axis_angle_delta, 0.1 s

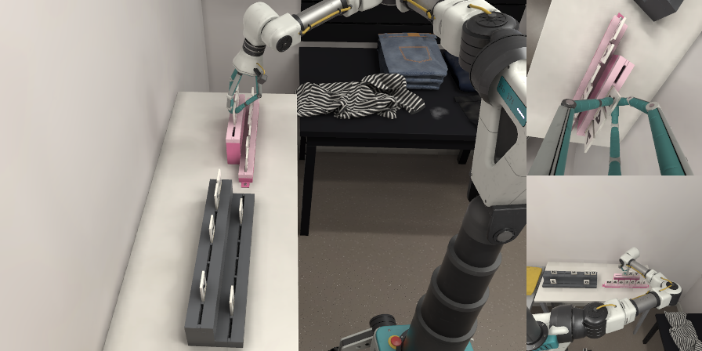R 563 -505 141, 29 -3 -96, 95 -10 29, 0, tips 0 -8 198, 3 4 200, -4 4 199. Base. Camera 548 716 1031, -4 -72 -69, -100 6 0

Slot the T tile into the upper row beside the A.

position: 0.1 0.0 -0.1; gripper: 4.2; thumb: 0.0 2.1 -0.9; index: -2.8 -1.8 -1.7; middle: 2.6 -1.7 -1.6
base: 0.0 0.0 0.0
